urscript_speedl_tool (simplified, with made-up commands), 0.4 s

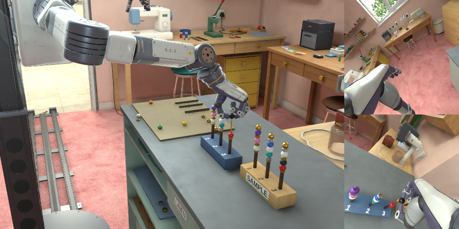R 179 436 1048, 1 100 0, 100 -1 6, 5, tips 18 32 106, 19 60 108, 7 45 64, -10 42 58, -22 41 52. L -164 206 1893, 0 100 0, -79 0 -61, 96, tips 15 12 123, 21 -106 124, 4 -106 125, -13 -107 122, -28 -104 102. Base. Camera 591, 0 37 93, 100 0 0

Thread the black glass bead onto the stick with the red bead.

right: speedl(in_tool([-0.001, -0.001, 0.022, 0.00, 0.00, 0.00]), a=5)
right: rq_move(255)
right: set_thumb([0.000, 0.000, 0.000])
right: set_index([0.000, 0.000, 0.000])
right: set_middle([0.000, 0.000, 0.000])
right: set_ring([0.000, 0.000, 0.000])
right: set_little([0.000, 0.000, 0.000])
left: speedl(in_tool([0.000, 0.000, 0.000, 0.00, 0.00, 0.00]), a=5)
left: rq_move(0)
left: set_thumb([0.000, 0.000, 0.000])
left: set_index([0.000, 0.000, 0.000])
left: set_middle([0.000, 0.000, 0.000])
left: set_ring([0.000, 0.000, 0.000])
left: set_little([0.000, 0.000, 0.000])
set_base([0.000, 0.000, 0.000])
